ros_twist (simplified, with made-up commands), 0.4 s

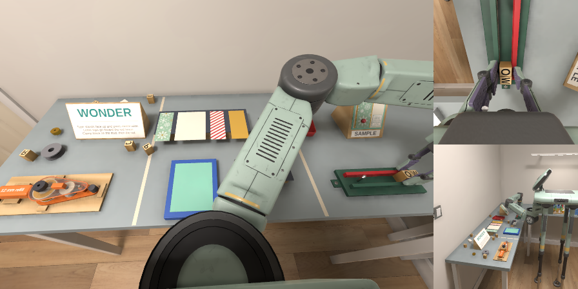R 426 -536 51, 0 0 -100, 100 -2 0, 32. Base. Head -3 52. Camera 231 -4 460, 61 -3 -79, -5 -100 0

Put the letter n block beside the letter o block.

twist: {linear: {x: 0.016, y: 0.043, z: 0.111}, angular: {x: 0.00, y: 0.00, z: -0.02}}
gripper: {position: 0.040}
cmd_vel: {linear: {x: 0.000, y: 0.000}, angular: {z: 0.000}}
head: {pan: 0.00, tilt: 0.00}
